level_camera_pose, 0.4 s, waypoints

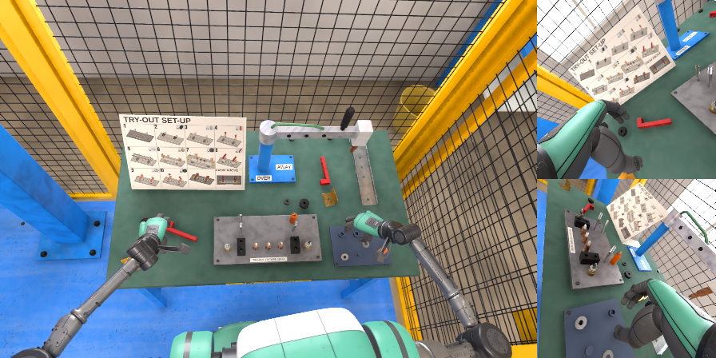R 397 1221 407, -1 100 1, -74 -2 67, 36, tips 15 21 124, 24 72 125, 6 72 126, -10 41 66, -21 39 60. L -230 1165 360, 1 100 1, 5 1 -100, 68, tips 15 -6 124, 24 -88 125, 6 -89 125, -10 -40 66, -22 -39 60. Base. Camera 1336, 7 89 44, 100 -8 0
R599805352499600501426498567036t500500500i500500500m500500500r500500500l500500500 L443791340501600501505501400068t500500500i500500500m500500500r500500500l500500500 B500500500

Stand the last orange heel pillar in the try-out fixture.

R628811342500600500425500567036r500500499
